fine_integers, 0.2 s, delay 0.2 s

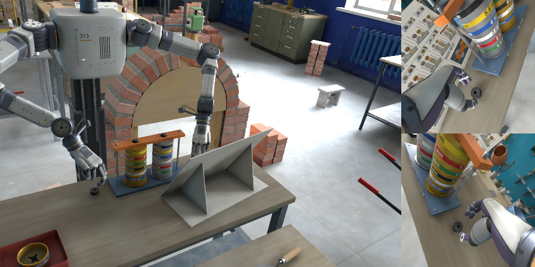R 539 -150 71, 0 0 -100, 81 59 0, 46, tips 15 16 124, 23 77 126, 6 77 126, -10 40 66, -21 39 60. L 525 301 53, 0 0 -100, -81 59 0, 46, tips 15 -17 125, 23 -78 126, 6 -77 125, -10 -40 66, -21 -39 60. Base. Camera 1555 -395 856, -72 50 -49, 52 85 10
53917,-14984,7118,-14286,-27961,18,4567,1506,1622,12410,2330,7658,12552,610,7720,12558,-968,4005,6627,-2147,3932,5953,52511,30050,5342,-14177,27997,-58,4565,1517,-1669,12455,2334,-7764,12554,605,-7703,12545,-1003,-3983,6578,-2148,-3912,5966,0,0,0

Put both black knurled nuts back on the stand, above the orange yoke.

53932,-14987,5307,-14317,-27980,-14,4600,1519,1612,12410,2329,7675,12554,685,7778,12484,-968,4004,6637,-2088,3877,5884,52516,30076,5334,-14181,27993,-65,4582,1526,-1654,12455,2332,-7774,12553,603,-7696,12554,-1005,-3986,6586,-2106,-3914,6024,-1,-1,-4
